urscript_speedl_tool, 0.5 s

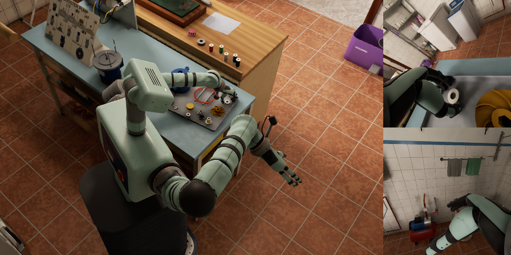R 316 958 596, 68 71 18, 26 -2 -96, 81, tips 13 -10 103, 18 89 104, 3 90 105. L 206 1423 1299, 0 100 0, -95 0 -32, 39, tips 13 -13 104, 20 -65 105, 5 -65 105. Base. Camera 1438, 1 79 62, 100 -1 0

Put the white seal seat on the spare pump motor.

speedl(in_tool([0.001, 0.000, 0.002, 0.00, 0.00, 0.00]), a=5) # right
rq_move(0) # right
set_thumb([0.000, 0.000, 0.000]) # right
set_index([0.000, 0.000, 0.000]) # right
set_middle([0.000, 0.000, 0.000]) # right
speedl(in_tool([0.000, -0.001, 0.001, 0.00, 0.00, 0.00]), a=5) # left
rq_move(190) # left
set_thumb([0.001, -0.024, -0.003]) # left
set_index([0.000, 0.015, 0.000]) # left
set_middle([0.000, 0.011, -0.002]) # left
set_base([0.000, 0.000, 0.000])
